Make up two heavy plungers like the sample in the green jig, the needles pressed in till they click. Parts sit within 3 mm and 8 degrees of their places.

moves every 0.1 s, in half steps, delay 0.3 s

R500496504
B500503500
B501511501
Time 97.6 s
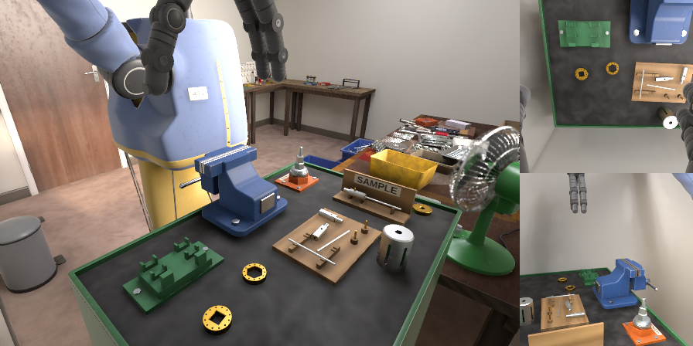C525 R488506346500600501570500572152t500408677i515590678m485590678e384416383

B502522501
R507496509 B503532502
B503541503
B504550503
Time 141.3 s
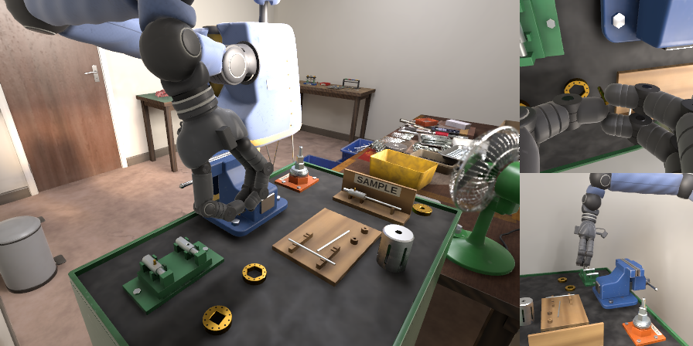C525 R494563356535594506568471567000t500490658i515507660m485506658e385480429

R431530483e483496518
R452536488
R477528496
R494514503
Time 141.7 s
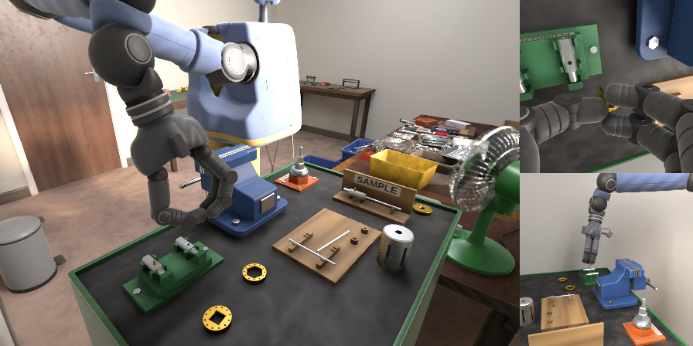C525 R477567352535594503573471562000t500490658i515507660m485506658e380472437

R500502504
hold
hold
R501498503
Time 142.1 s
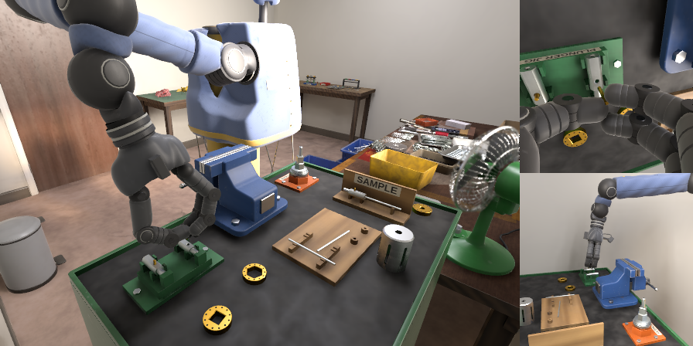C525 R472572351534594503573471562000t500490658i515507660m485506658e378474438

R501500503503500499500
R501502503
R501504503503500499500
R501506503503500499500
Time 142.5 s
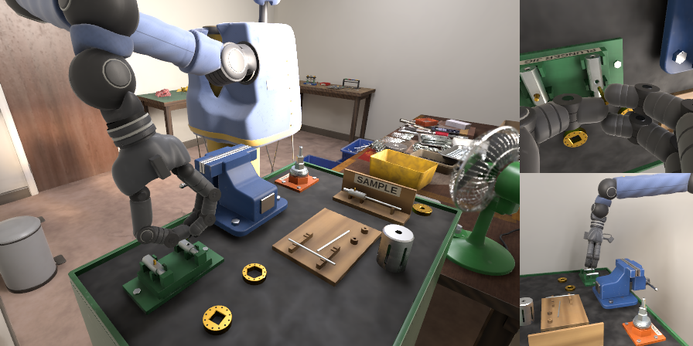C525 R472573351534594503573471562000t500490658i515507660m485506658e378474438

R501506503
R501506503
R498504503
R498504503
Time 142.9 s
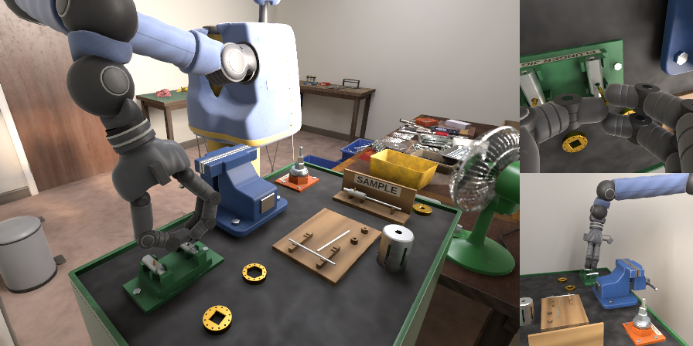C525 R472574351535594506573469561000t500490658i515507660m485506658e379475437

R501502503
R501500503
hold
hold
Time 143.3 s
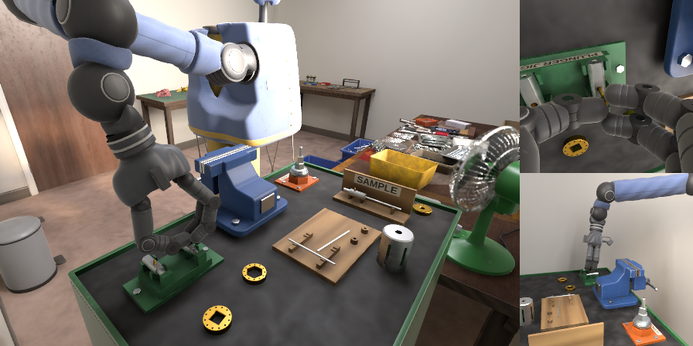C525 R472576351535594506573469561000t500490658i515507660m485506658e379476436

hold
hold
R500500504
R500504504i500498499
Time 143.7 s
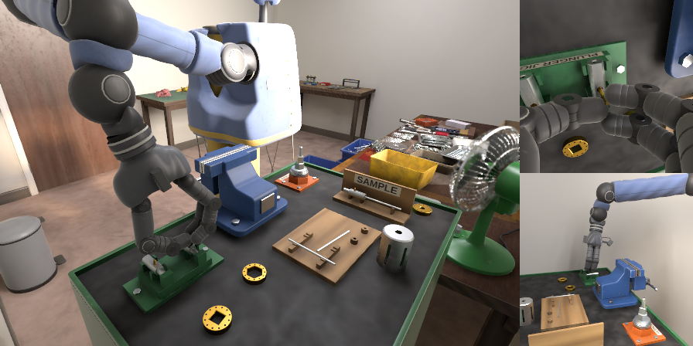C525 R472576351535594506573469561000t500490658i515507660m485506658e379476436

Rt500501500i500499500
Rt500499500i500501500m500501500
Rt500498500i500502500m500502500
Rt500496500i500504500m500504500
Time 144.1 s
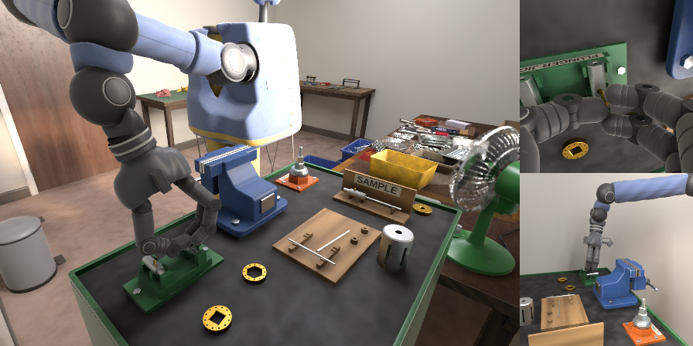C525 R472577351535594506573469561000t500490658i515508660m485506658e378477436

Rt500495500i500504500m500505500
Rt500494500i500507500m500508501
Rm500507501
Rm500505501
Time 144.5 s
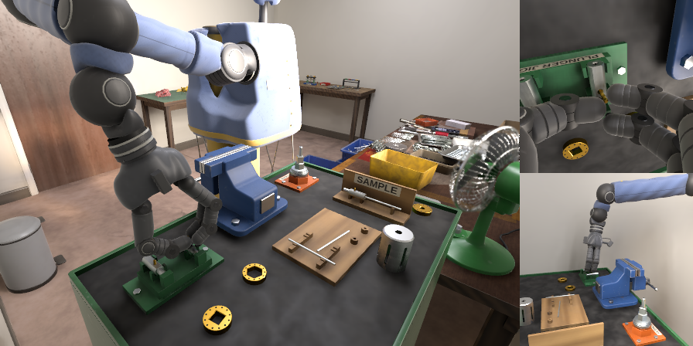C525 R472577351535594505573469561000t500487658i515511660m485509658e378477436

Rt500499501
Rm500501501
hold
hold
